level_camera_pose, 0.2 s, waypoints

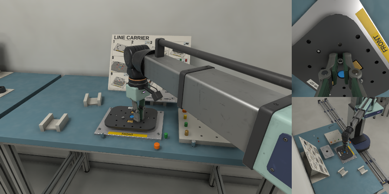R -27 387 587, 0 100 0, -70 0 -71, 9. Base. Camera 1279, 0 46 89, 100 0 0
R493597397500600500430500429009 B500500500

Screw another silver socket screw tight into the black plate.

R493596397501600500424500435000
